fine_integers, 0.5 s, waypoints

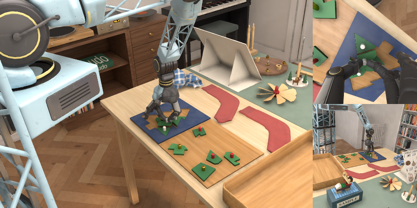R 691 98 57, -1 6 -100, -14 99 6, 7, tips 0 -17 175, 30 95 176, 0 13 177, -30 101 174. Camera -253 -632 861, 66 55 -52, 59 -80 -9
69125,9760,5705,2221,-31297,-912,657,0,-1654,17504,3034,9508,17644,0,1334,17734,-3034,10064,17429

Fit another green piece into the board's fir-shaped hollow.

69258,9554,5452,2162,-31291,-946,0,0,848,16261,3034,9497,17652,0,-2410,15494,-3034,10025,17450
